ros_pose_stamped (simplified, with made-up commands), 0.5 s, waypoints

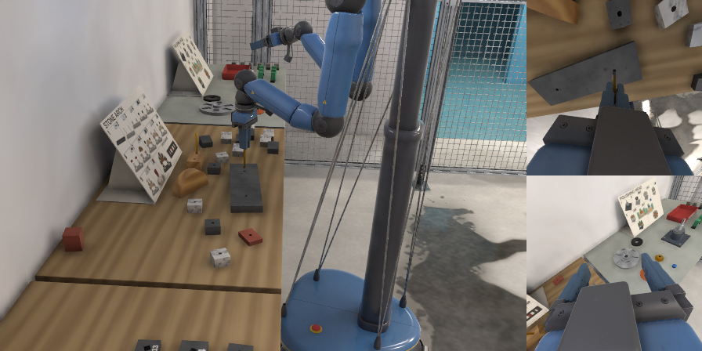R 508 -392 367, 86 -34 -37, -37 -93 0, 94. L 396 120 127, 0 0 -100, -15 -99 0, 7. Base. Camera -150 1674 796, 26 -86 -43, -95 -31 3
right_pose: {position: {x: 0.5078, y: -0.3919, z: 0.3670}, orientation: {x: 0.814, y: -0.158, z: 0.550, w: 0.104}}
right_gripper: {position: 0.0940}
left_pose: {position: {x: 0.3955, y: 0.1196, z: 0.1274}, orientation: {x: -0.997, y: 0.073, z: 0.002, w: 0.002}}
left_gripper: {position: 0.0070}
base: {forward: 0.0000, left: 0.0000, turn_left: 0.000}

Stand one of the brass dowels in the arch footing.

right_pose: {position: {x: 0.5078, y: -0.3918, z: 0.3671}, orientation: {x: 0.814, y: -0.158, z: 0.550, w: 0.104}}
left_pose: {position: {x: 0.3957, y: 0.1202, z: 0.1105}, orientation: {x: -0.998, y: 0.070, z: 0.000, w: -0.001}}
left_gripper: {position: 0.0004}
base: {forward: -0.0002, left: 0.0002, turn_left: 0.000}
